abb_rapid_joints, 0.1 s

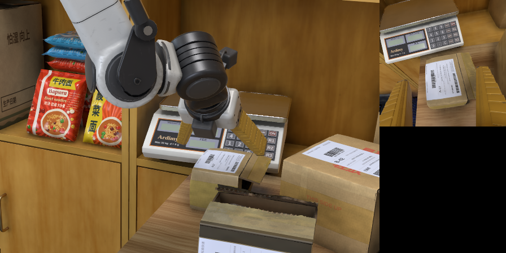R joints 94 34 153 40 63 -62, 141 -592 122, 55 -49 -68, -67 -75 0, 111. Torso joints 47. Camera -660 -142 464, 85 -41 -32, -42 -91 4
MoveAbsJ [93.8,33.8,152.8,40.3,63.3,-62.0], vmax, fine, tool0;
g_MoveTo 111.0;
Set_torso [47.3];

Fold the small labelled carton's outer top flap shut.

MoveAbsJ [93.6,35.0,153.4,40.2,63.2,-61.8], vmax, fine, tool0;
